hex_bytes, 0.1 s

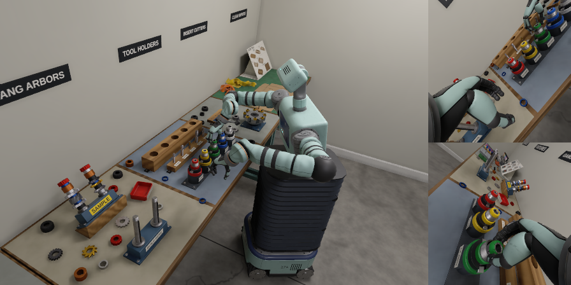R 50 868 1346, 0 100 0, -85 0 -53, 25, tips 12 19 104, 20 56 106, 6 58 105. L 72 800 978, 0 100 1, 84 0 -55, 40, tips 13 -13 105, 20 -66 105, 5 -66 106. Base. Camera 1002, 3 55 84, 100 -6 0

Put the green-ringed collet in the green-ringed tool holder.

7F37FC7A8800800800AC08008008007FB812802806810802800800800800800800812800800800800800800800800800800800800
